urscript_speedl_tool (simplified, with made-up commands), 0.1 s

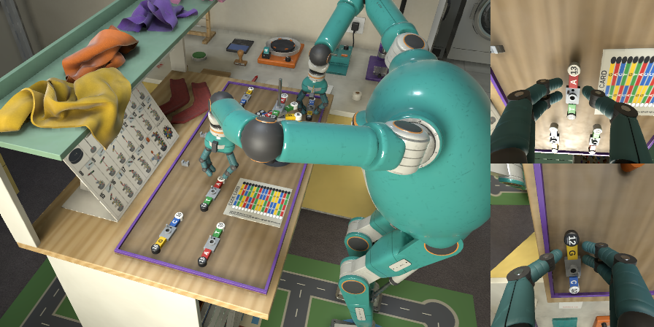R 244 891 1318, -3 100 9, -98 -5 21, 29, tips 0 -24 146, 12 23 147, -12 23 146. L -81 865 945, -8 100 -6, 92 5 -38, 29, tips 0 24 146, 12 -22 147, -12 -23 147. Base. Camera 930, 0 66 75, 100 0 0

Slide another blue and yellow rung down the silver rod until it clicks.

right: speedl(in_tool([0.003, 0.000, 0.034, 0.00, 0.00, 0.00]), a=5)
right: rq_move(217)
right: set_thumb([0.000, 0.010, 0.000])
right: set_index([0.000, 0.000, 0.000])
right: set_middle([0.000, -0.010, 0.000])
left: speedl(in_tool([0.000, 0.000, 0.000, 0.00, 0.00, 0.00]), a=5)
left: rq_move(196)
left: set_thumb([0.000, 0.000, 0.000])
left: set_index([0.000, 0.000, 0.000])
left: set_middle([0.000, 0.000, 0.000])
set_base([0.000, 0.000, 0.00])
